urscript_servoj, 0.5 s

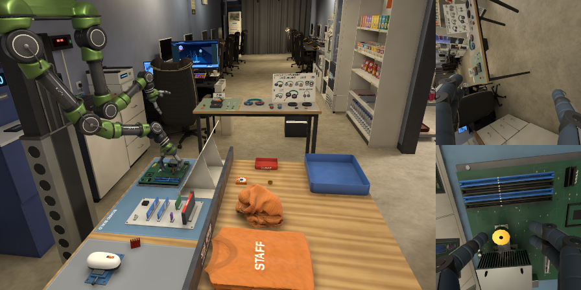R joints -52 19 55 -38 -54 -111, 446 156 877, -1 0 -100, -100 0 1, 60, tips 0 -39 145, 12 38 147, -12 38 147. L joints 66 -6 123 0 -106 -1, 265 636 1122, 32 71 -62, -25 -57 -78, 126, tips 0 75 145, 12 -74 147, -12 -74 147. Torso joints 828. Base. Camera 999 -1209 1624, -18 90 -39, 98 18 -5
servoj([-0.9028, 0.3350, 0.9664, -0.6625, -0.9446, -1.9430]) # right
rq_move(133) # right
set_thumb([0.000, -0.039, 0.145]) # right
set_index([0.012, 0.038, 0.147]) # right
set_middle([-0.012, 0.038, 0.147]) # right
servoj([1.1583, -0.1025, 2.1509, 0.0053, -1.8433, -0.0106]) # left
rq_move(0) # left
set_thumb([0.000, 0.075, 0.145]) # left
set_index([0.012, -0.074, 0.147]) # left
set_middle([-0.012, -0.074, 0.147]) # left
set_torso([0.828])
set_base([0.000, 0.000, 0.0000])

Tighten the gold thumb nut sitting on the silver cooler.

servoj([-0.9359, 0.3031, 1.0145, -0.6689, -0.9733, -1.9206]) # right
rq_move(134) # right
set_thumb([0.000, -0.039, 0.146]) # right
servoj([1.1572, -0.1038, 2.1531, 0.0049, -1.8436, -0.0097]) # left
set_base([0.000, 0.000, -0.0001])
